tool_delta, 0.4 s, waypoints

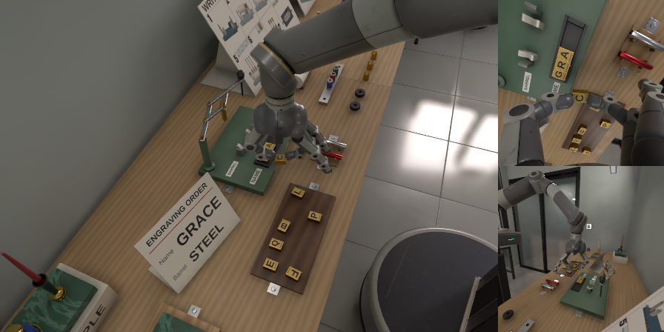R 33 674 555, 2 100 0, 100 -2 -9, 20, tips 0 -24 158, 30 106 171, 0 20 160, -30 106 170. Camera 1597, -5 78 62, 100 6 0

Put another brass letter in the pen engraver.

R583478510501500537485t500503499i500500500m500496498r500500500
